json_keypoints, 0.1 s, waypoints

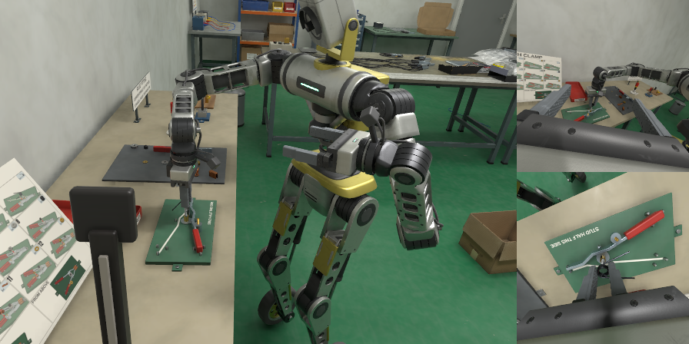R 468 -52 76, 0 0 -100, 61 79 0, 20. L 332 241 346, 41 -91 -7, -91 -41 2, 110. Base. Camera 802 755 648, -51 -72 -48, -83 55 6
{"right": {"points": [468.5, -52.3, 196.5, 455.8, -67.8, 76.4, 480.5, -35.7, 76.5]}, "left": {"points": [283.2, 350.0, 354.4, 273.2, 214.0, 347.6, 391.6, 267.6, 344.5]}, "base": [0.0, 0.0, 0.000]}

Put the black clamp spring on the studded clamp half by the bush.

{"right": {"points": [469.5, -52.7, 197.6, 463.3, -60.1, 77.6, 475.5, -44.2, 77.7]}, "left": {"points": [283.1, 349.9, 354.5, 273.1, 213.9, 347.7, 391.5, 267.5, 344.6]}, "base": [0.0, 0.0, 0.001]}
